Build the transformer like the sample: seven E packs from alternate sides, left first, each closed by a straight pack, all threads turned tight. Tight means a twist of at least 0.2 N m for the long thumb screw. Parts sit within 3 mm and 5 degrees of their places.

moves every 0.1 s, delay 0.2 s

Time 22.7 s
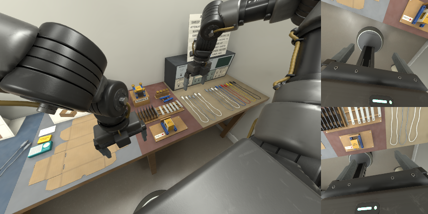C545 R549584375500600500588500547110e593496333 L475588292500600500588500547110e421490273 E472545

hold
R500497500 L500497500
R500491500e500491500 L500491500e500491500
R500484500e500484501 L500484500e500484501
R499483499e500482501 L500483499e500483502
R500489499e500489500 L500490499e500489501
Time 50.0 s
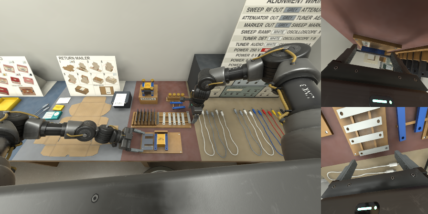C554 R555655347500600500498500600110e602551331 L477660303582558500500500600095e370584291 E496554

R500519500 L512502500
R501521499 L513502502
R501515500500500500474 L510501503
R500508500 L509500501
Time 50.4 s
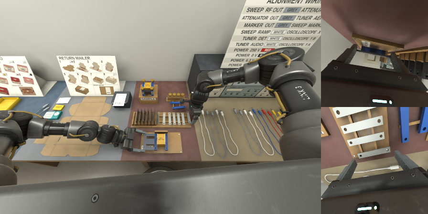C554 R555661347500600500498500600110e602555331 L481661304582558500500500600095e373586293 E496554

L510500500e509502508
L513500500
L516500500
R501500500 L516500500
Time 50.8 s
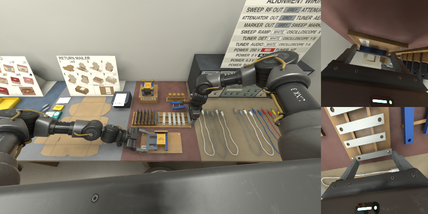C554 R555663347500600500498500600095e601557331 L486661304582558500501500600095e376587296 E496554

R501498499 L514500500
R499489497 L509500500
R494481493 L504500500500501500510
R482483477500501500500 L501500500500500500508
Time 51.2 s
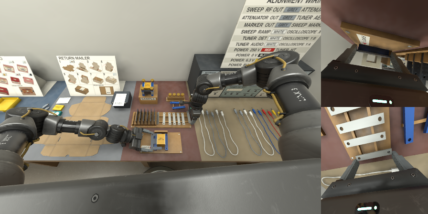C554 R555661347500600500498500600095e602555331 L491661304582558500501500600095e380589299 E496554

R470491460e481497507
R462496449e469503510
R460498447e461506511 L498500499
R460499446499501500500 L491500499
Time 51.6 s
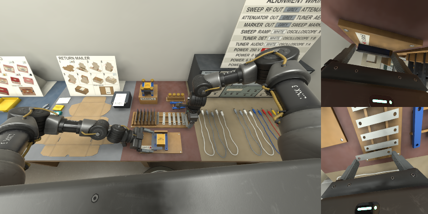C554 R544656332500600501499499600095e595554334 L492661304582558500501500600103e380589299 E496554

R462499449 L484499500
R464501455500501500500 L487499500
R468503463500501500500 L495499500500500500475
R476505475
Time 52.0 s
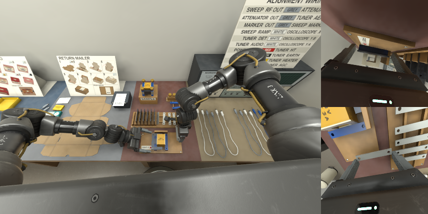C554 R528657311500600500500500600095e574558337 L487661304582558500500500600103e377587297 E496554

R483506484 L501500500
R491504493
L502500500
L507500500
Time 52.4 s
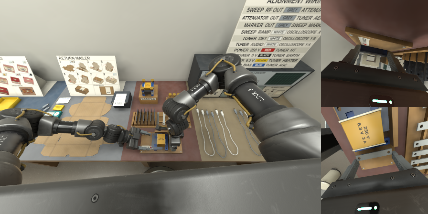C554 R520659303500600500501500600095e562562337 L487661304582558500500500600078e377587296 E496554

L512500500
R500500500 L512500499
L508500500
L505500500
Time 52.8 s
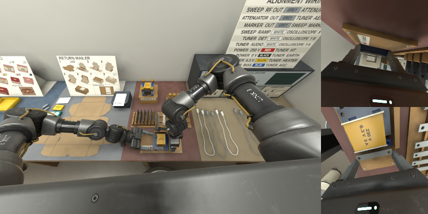C554 R520659303500600500501500600095e562562337 L491661304582558500500500600078e380589298 E496554

L503500500
hold
hold
L498500500
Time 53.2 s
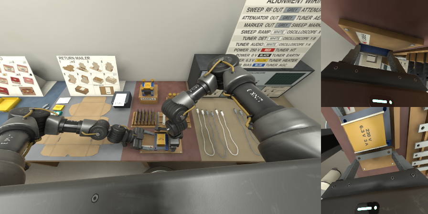C554 R520659303500600500501500600095e562563337 L492661304582558500501500600078e381589299 E496554

L496500500
L496499500
hold
hold
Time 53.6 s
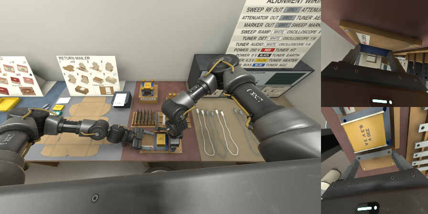C554 R520659303500600500501500600095e562563337 L491661304582558500500500600078e380589298 E496554

hold
R494501500500502500500 L493493499496497502500
R489503500500503500500 L483485500490493505532
R490503500 L473476502479484509500e483466502
R494502501 L466471503470474512500e482456503
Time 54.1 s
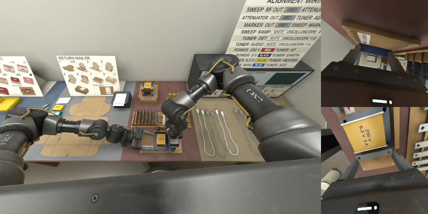C554 R518659303500600500502500600095e559563337 L489659304581559500497504600078e377585298 E496554

R498501501 L468471505464467513500e485458502
R500501501500500500510 L473476506463463512500e491463503
R500501501500500500508 L478480508463461512500
L480484508465460511500
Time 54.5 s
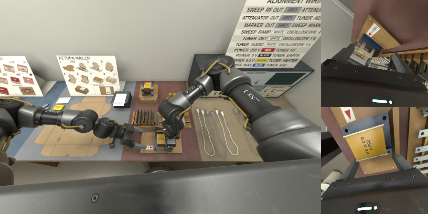C554 R516660304500600500504500600095e559564337 L476648306570572500457541580110e371568299 E496554

L483488509467458511500
R501500501 L485491510469456511500
R506500501500499500500 L488493511471455512500e512476515
R510500501500497500500 L489495510472454512500e517476517
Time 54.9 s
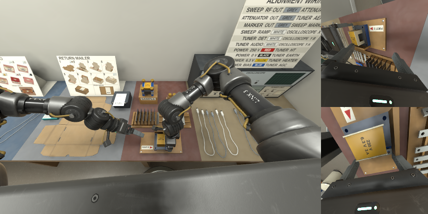C554 R516660304500600500503500600095e559564337 L468641309557582500419556515110e372558302 E496554

R508500500 L490496510475453512500e518478517
R504500499500499500460e503501500 L491497510477452512500e520481516
R501500499500500500460e499497500 L491499510480452512500e522484516
R500500500500500500471 L491500510482452512500e524487516
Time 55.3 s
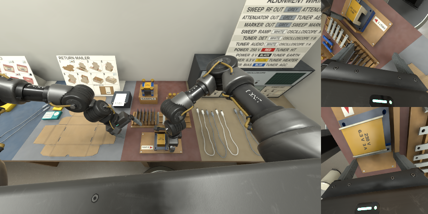C554 R519660304500600500501500600096e561564337 L463639313542591500427534441110e379549308 E496554

L493500509486457511500e521489514
L495500508489464509500e521490512
L497500506493473507500
R499500499 L498501504496483504500
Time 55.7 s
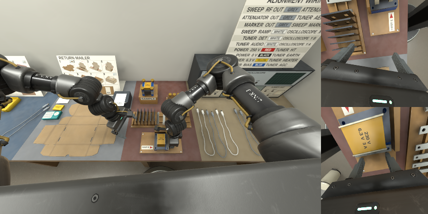C554 R519660304500600500501500600060e561563337 L460639317526597500477506403110e388543314 E496554

R495500499 L499500502498491502500
R491500500 L499500500
R492500500
R495500500
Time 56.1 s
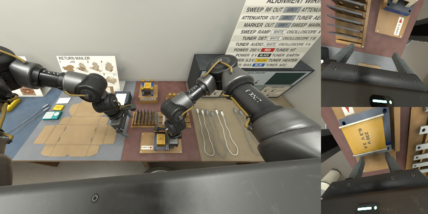C554 R518660304500600500501500600060e560563337 L459639319521598500500500400110e390543316 E496554

hold
R500500500
R502500500
R504500500
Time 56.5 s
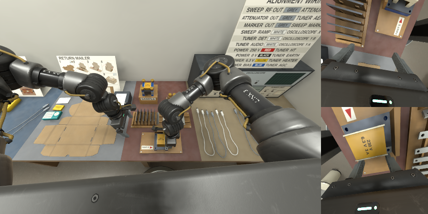C554 R516660304500600500501500600060e558563337 L459639319521598500500500400110e390543316 E496554

hold
hold
hold
hold
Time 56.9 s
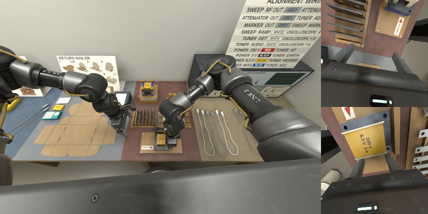C554 R517660304500600500501500600060e560563337 L459639319521598500499500400110e390543316 E496554

R502489501500500501500
R503477504500500504540
R497467517500500510540
R487464530500500515540
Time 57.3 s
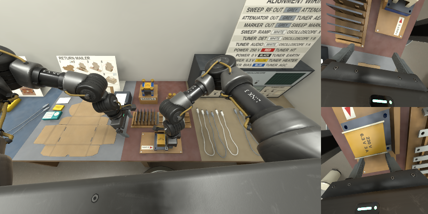C554 R518657304499600500501500600060e563560337 L459639319521598500499500400110e390543315 E496554

R474471543500500519536
R465481551500500521500e542500495
R461486554500500521500
R461488552500500521500
